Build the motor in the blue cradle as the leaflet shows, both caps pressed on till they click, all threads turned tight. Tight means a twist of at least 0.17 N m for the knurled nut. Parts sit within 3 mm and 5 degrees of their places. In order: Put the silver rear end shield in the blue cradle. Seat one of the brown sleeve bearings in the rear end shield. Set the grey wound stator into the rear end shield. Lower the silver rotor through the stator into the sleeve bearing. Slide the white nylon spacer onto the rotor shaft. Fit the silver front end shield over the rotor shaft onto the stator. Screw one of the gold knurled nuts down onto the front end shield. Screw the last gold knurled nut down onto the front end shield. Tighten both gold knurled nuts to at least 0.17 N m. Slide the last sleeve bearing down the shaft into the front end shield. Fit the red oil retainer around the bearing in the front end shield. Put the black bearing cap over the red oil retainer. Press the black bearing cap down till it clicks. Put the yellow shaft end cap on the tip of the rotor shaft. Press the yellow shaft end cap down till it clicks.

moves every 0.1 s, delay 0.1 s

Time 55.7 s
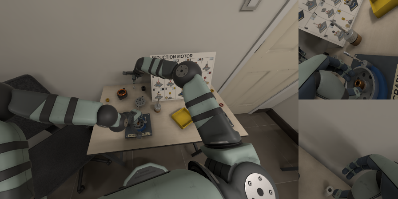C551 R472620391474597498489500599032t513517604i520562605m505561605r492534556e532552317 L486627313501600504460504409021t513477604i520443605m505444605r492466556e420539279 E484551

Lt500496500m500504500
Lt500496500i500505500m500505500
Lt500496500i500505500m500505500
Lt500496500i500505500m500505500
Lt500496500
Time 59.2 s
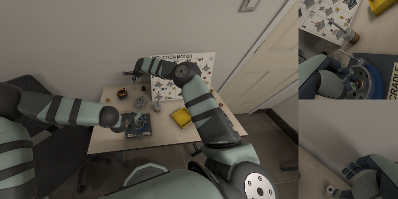C550 R472621392474597498489500599032t513517604i520562605m505561605r492534556e532553318 L486629314501600504460504408000t511466603i519455605m505458602r492466549e420542281 E484551

Lt504483494i499508497m500503499r500499499
Lt504483493
Lt504485494i498507497
L499506498t503488495i498504498m500501500
L500496498500500500500t503499499i500497500m500494502r500501503
L500488498t502510501i501491500m500488502r500502507
L501482498t501514502i501489501m500487502
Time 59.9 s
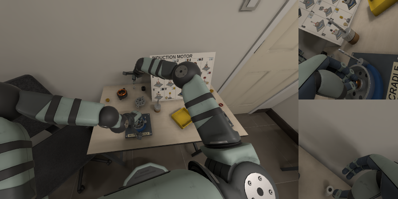C551 R472621391475597497489500599032t513517604i520562605m505561605r492534556e532552317 L486628313501600504460504408000t513464602i520454604m505454603r492465549e420540279 E484551

L501485497i500491501r500500505
L501492497r500500502
hold
hold
hold
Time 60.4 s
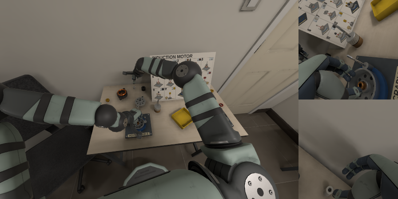C550 R472620391474597498489500599032t513517604i520562605m505561605r492534556e532552317 L486624312501600504460504408021t513478605i520444605m505443605r492466555e420537277 E484551

hold
hold
hold
hold
L500507502
L499514504
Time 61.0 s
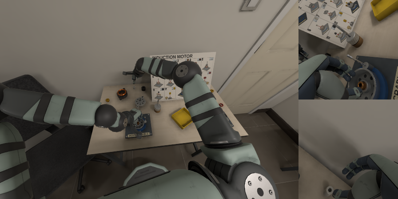C550 R472621391474597498489500599032t513517604i520562605m505561605r492534556e532552317 L486625313501600504460504408022t513478605i520444605m505443605r492466555e420538278 E484551

L499511503
L500504500
hold
hold
Lt500497500i500502500m500501500
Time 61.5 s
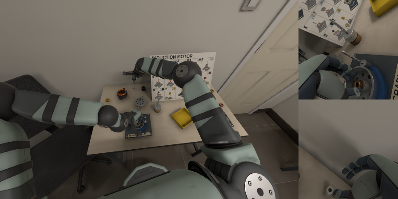C550 R472621391474597498489500599032t513517604i520562605m505561605r492534556e532552317 L486628314501600504460504408022t513478605i520444605m505443605r492466555e420540279 E484551

Lt500494500i500505500m500504500
Lt500494500i500505500
Lt500495500i500506500m500505500
Lt500495500i500506500m500505500
Lm500505500
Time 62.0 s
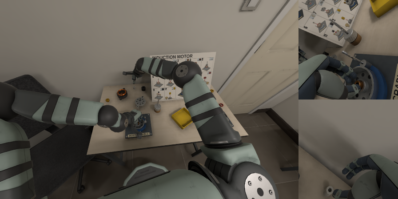C551 R472621391474597498489500599032t513517604i520562605m505561605r492534556e532552317 L486628314501600504460504408008t513471605i520451606m505449605r492466555e420540279 E484551

Lt500499500i499501500m500501500
Lt500493498i499504499m500503499
Lt500499500i500501500m500502500
hold
Li500499500
Li500499500
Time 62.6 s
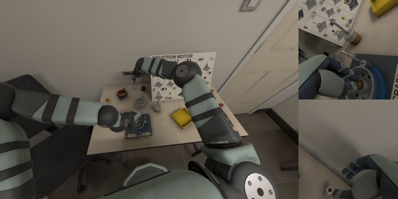C551 R472621391474597498489500599032t513517604i520562605m505561605r492534556e532552317 L486628314501600504460504408002t513468605i520454605m505453605r492466555e420540279 E484551

hold
L500500499
L500503499
L499506499
L500507499
L499509499
hold
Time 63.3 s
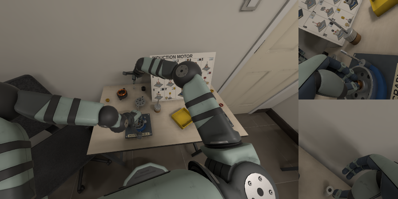C550 R472621391474597498489500599032t513517604i520562605m505561605r492534556e532552317 L486629314502600505460505408002t513468605i520453605m505454604r492466555e420541280 E484551

L499509498
Lm500498502
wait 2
L499510498m501497503
L499511498498500501500
hold
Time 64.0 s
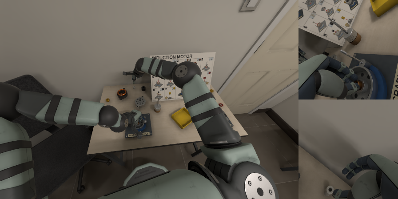C550 R472621391474597498489500599032t513517604i520562605m505561605r492534556e532553318 L486629315502600505460505408002t513469605i520453605m505455604r492466555e420541281 E484551

Lt500499499
Lm500496503
Lm500495504
L499510497t500501500i500498500m500492504
L499501497t500504500i500494500m500487504e498504501
L500492496500500500500t501509500i500491500m500481504
L501485498t500510500i500492500m500480503
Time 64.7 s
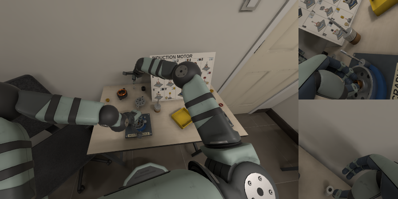C551 R472621391474597497489500599032t513517604i520562605m505561605r492534556e532553317 L486628314501600504460504408014t513473604i520448605m505445607r492466555e420541279 E484551

L501482498t500506500m500495499
L501487498t500502500m500504498
hold
Lm500504499
hold
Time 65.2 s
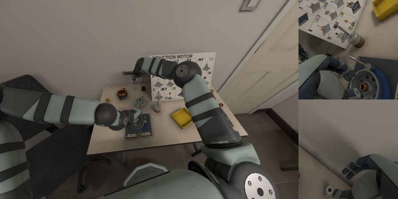C550 R472621391474597498489500599032t513517604i520562605m505561605r492534556e532552317 L486623314501600505460505408023t513479604i520443605m505443606r492466555e420537277 E484551

hold
hold
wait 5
L500504499t500498500i500504500m500504500
L500509499t500496500i500505500m500505500
L500511499i500505500m500505500
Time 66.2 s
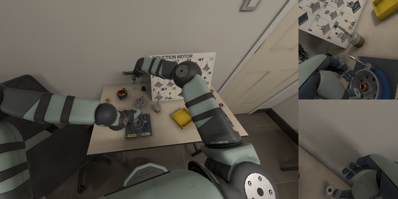C550 R472621391474597498489500599032t513517604i520562605m505561605r492534556e532552317 L486624314501600504460505408020t513478604i520445605m505445605r492466555e420539278 E484551

L500509499t500496500i500505500m500505500
L500506499t500497500i500505500m500505500
Lt500497500
Lt500496501
L500499498t500496500
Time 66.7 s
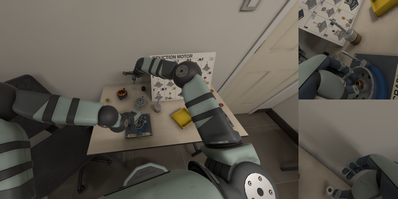C551 R472621391474597498489500599032t513517604i520562605m505561605r492534556e532552317 L486628314502600504460505408007t513472604i520452605m505452606r492466555e420541279 E484551

Lt500499500i500501500m500501500
L500499499t500498500
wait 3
Li500499500
Lm500499500
hold
hold
L501502499
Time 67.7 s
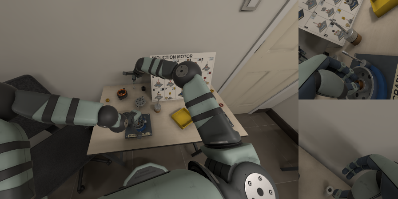C551 R472621391474597498489500599032t513517604i520562605m505561605r492534556e532552317 L486628314502600504460505408004t513469605i520453605m505453605r492466555e420540279 E484551

L501505500
L501507500
L501507499
L500507498
hold
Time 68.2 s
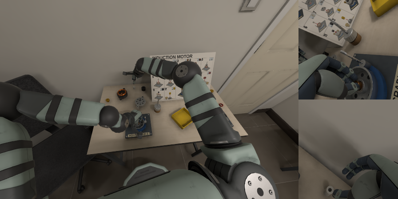C550 R472621391474597498489500599032t513517604i520562605m505561605r492534556e532552317 L486629315502600505461506408003t513469605i520453605m505454604r492466555e421542281 E484551

hold
L500507499
L500508500m501498502
Lt500499499
L500508499
hold
Lm500496503
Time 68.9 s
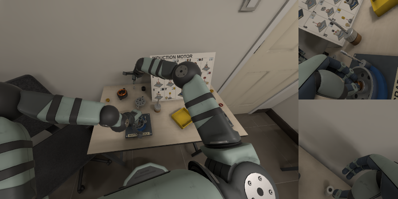C550 R472621391474597498489500599032t513517604i520562605m505561605r492534556e532553317 L486629315502600505461505408004t513470604i520453605m505455604r492466555e421542281 E484551

Li500502499m500498501
L501508498t501491498i499505499m500501500r500500499
L501509498t501485495i499507497m500504498r500500497
Lt502483494i498507497m499506498
Lt503485494i499504498m499504498
Lt503487495m500502499r500500498
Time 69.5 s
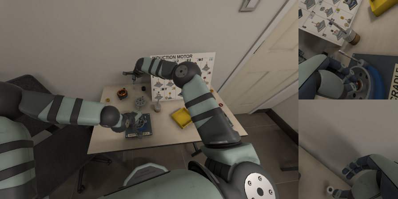C550 R472621392474597498489499599032t513517604i520562605m505561605r492534556e532553318 L487629315502600504460505408000t511467603i519457604m504459602r492466552e421542282 E484551

Lt503488496i499503499r500500498
Lr500500498
Lr500500498
L500508502t503490497i500502499m499500500r500500498
Lt503492497i500501499m500499500r500499498
Lt503493498m500499501
Li500501500r500499499
Lt503488496i499503499m500502500r500499499
L500507502
L500500500t503493498i500499500m500498501r500500501
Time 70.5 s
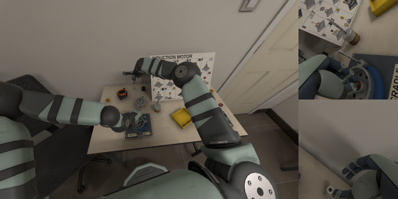C550 R472621392475597498489500599032t513517604i520562605m505561605r492534556e532553318 L487629315502600504460505408000t511467603i519458604m505459603r492465548e421542282 E484551

L501492499t502503500i501492501m500490502r500501504
L501486499t502511501i501487501m500486502r500501507
L501485497m500488502r500501507
L501490496t500509501
hold
